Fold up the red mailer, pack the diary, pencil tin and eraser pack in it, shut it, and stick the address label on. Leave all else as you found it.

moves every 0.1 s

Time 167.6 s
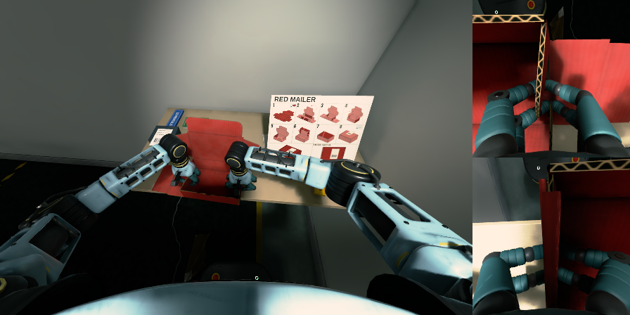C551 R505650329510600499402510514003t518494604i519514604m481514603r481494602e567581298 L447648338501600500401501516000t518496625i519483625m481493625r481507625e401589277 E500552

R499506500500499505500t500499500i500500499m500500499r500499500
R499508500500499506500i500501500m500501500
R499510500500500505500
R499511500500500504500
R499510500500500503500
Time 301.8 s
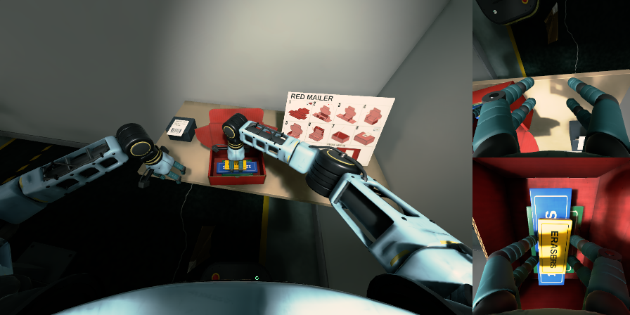C552 R498638350501600500496500600049t519471631i519536631m481534631r481470631e555575299 L438624327509598518406502534049t519532631i519467631m481467631r481532631e380568262 E500552

R498446484498483499500i500501500 L475518476519543488500t500497500i500505499m500505499r500496500
R495453481496470497500i500497500m500498500r500498500 L473516483518543486500t500491499i500512498m500513498r500488498
R492467480494459495500 L469509499517542484500t500502501i500497501m500497501r500503501
R491479481493454495500 L464502516516541483500m500495501
R490486482493452495500 L465492533514535484500
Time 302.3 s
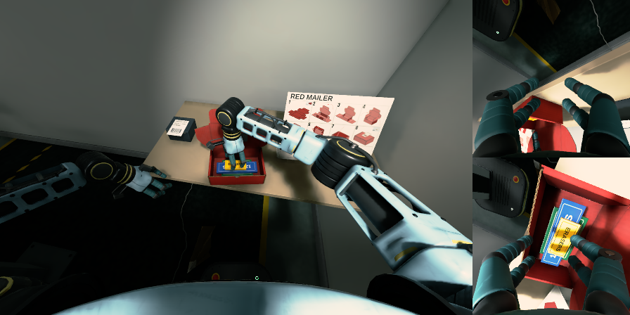C552 R496622344505600497459505591054t519465631i519535631m481535631r481465631e556569302 L427630323540588525442503581040t519528631i519473631m481473631r481528631e372555245 E500552

R491490483493452495500 L469486541511530485500
R490491482493451494500e483487502 L477484539508523488500
R491491482493452494500e483487502 L484486531506518491500
R491491482495452494500e485487502 L491490519
R491491483496452493500 L496494509
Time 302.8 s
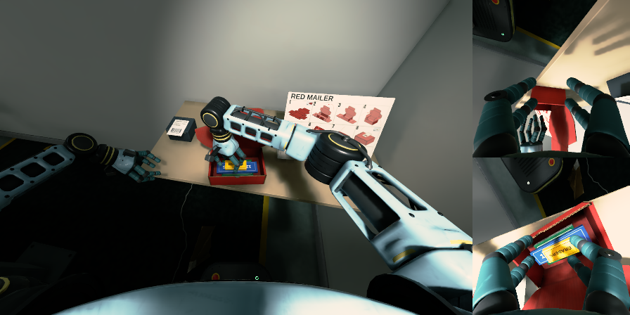C552 R493618337515599495413516546053t519465631i519535631m481535631r481465631e551564302 L418625336561577518471501596044t519530631i519470631m481470631r481530631e375563252 E500552

R490490485498452493500 L500497503501502499500
R490491486500452492500 L501498500
R490491487501452492500
R490491487501452492500
R491491488502452492500
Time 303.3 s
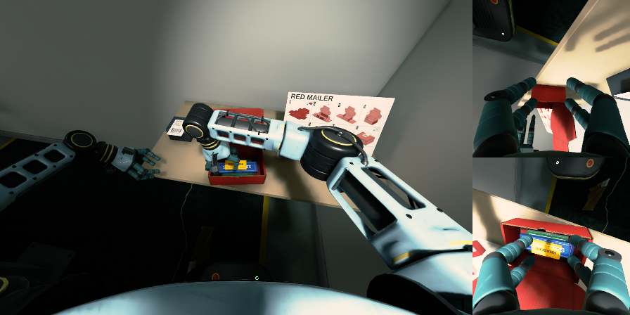C552 R488615332525597508405526483053t519465631i519535631m481535631r481465631e547560303 L418624337562577517473500596044t519530631i519470631m481470631r481530631e376564254 E500552

R491491488502452492500
R491491491503452492500
R490490496503452492500e501483502
R489489506504452494500
R488487516505452495500
